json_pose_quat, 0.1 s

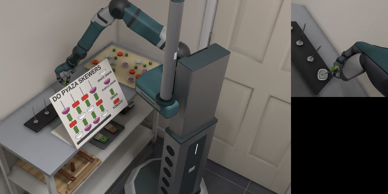R 542 370 136, -4 -2 -100, 81 59 -4, 9, tips 14 30 124, 22 55 126, 4 54 125. Base. Camera -851 987 1345, 56 -50 -66, -63 -78 5
{"arm": {"position": [0.542, 0.370, 0.136], "rotation": [0.010, -0.454, -0.891, 0.019], "gripper": 0.009, "thumb": [0.014, 0.030, 0.124], "index": [0.022, 0.055, 0.126], "middle": [0.004, 0.054, 0.125]}, "base": [0.000, 0.000, 0.000]}

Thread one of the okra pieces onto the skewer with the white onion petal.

{"arm": {"position": [0.544, 0.370, 0.115], "rotation": [0.029, -0.453, -0.889, 0.056], "gripper": 0.000, "thumb": [0.016, 0.039, 0.122], "index": [0.021, 0.049, 0.123], "middle": [0.004, 0.053, 0.124]}}
